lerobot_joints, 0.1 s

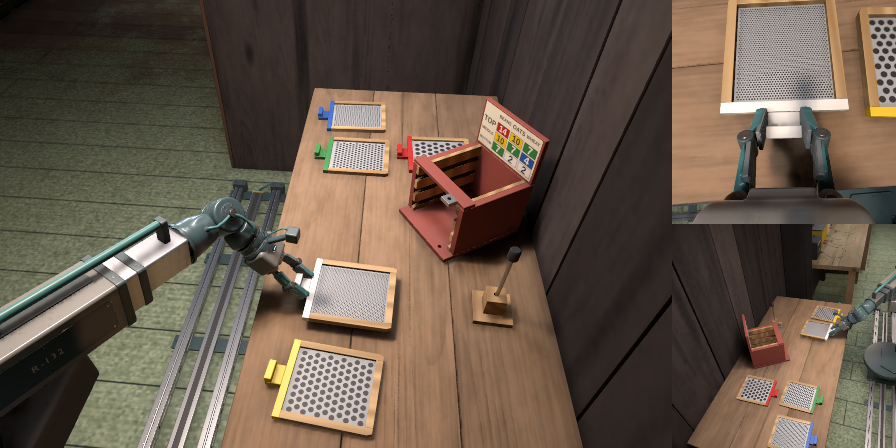R joints -60 83 21 76 -40 -67 74, 474 471 39, 66 -4 -75, -6 -100 0, 39. Torso joints 649. Base. Camera 618 -175 868, -8 71 -70, 99 10 -1
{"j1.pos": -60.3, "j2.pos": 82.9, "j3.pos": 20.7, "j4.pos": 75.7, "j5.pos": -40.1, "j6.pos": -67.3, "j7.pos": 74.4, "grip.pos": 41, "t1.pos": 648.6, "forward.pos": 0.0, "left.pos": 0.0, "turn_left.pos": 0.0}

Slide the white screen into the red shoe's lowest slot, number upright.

{"j1.pos": -60.4, "j2.pos": 84.3, "j3.pos": 19.7, "j4.pos": 74.6, "j5.pos": -40.3, "j6.pos": -68.4, "j7.pos": 73.6, "grip.pos": 0, "t1.pos": 648.6, "forward.pos": 0.0, "left.pos": 0.3, "turn_left.pos": 0.0}
